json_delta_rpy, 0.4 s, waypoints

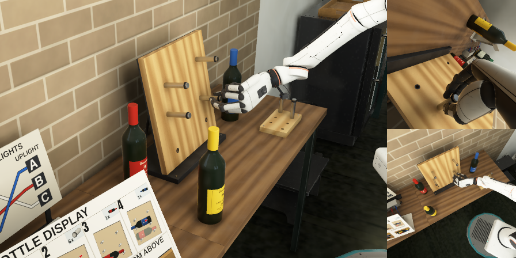R 702 -296 197, 87 -46 -19, 38 87 -32, 10, tips 21 50 176, 33 77 177, 9 84 178, -14 61 79, -31 59 72. Base. Camera 929 1244 897, -8 -88 -47, -100 8 2

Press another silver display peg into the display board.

{"arm": {"position": {"x": -22.5, "y": 14.2, "z": 5.4}, "grip": 0.27, "thumb": {"thumb_x": 0.9, "thumb_y": -11.6, "thumb_z": 0.9}, "index": {"index_x": 0.1, "index_y": 18.9, "index_z": 1.0}, "middle": {"middle_x": 0.0, "middle_y": 11.1, "middle_z": 0.0}, "ring": {"ring_x": 0.0, "ring_y": -3.2, "ring_z": 8.4}, "little": {"little_x": 0.9, "little_y": -3.2, "little_z": 7.3}}}
